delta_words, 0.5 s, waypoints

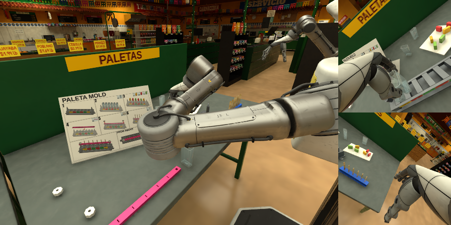R 683 176 1131, 0 100 0, -74 0 67, 104, tips 9 -10 133, 25 112 135, 7 113 135, -11 113 131. L 47 336 731, 0 100 -1, 76 0 -65, 49, tips 13 -17 134, 25 -82 135, 7 -82 136, -11 -47 60. Base. Camera 1328, -1 44 90, 100 1 0

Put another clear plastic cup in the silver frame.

R right 0 tipaway 0 L right 3 down 35 away 3 cw 1 close 15t499487499i499506499m499506499r500501501 B500500500
